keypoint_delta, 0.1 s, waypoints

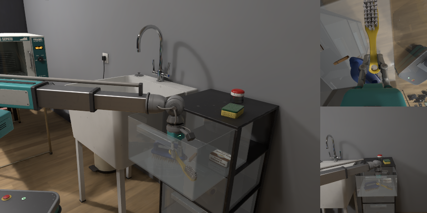R 79 480 820, 7 99 -11, -83 0 -55, 16. Camera 1231, 1 33 94, 100 -3 0

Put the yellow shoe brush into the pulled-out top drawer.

R500528501487500490513500507
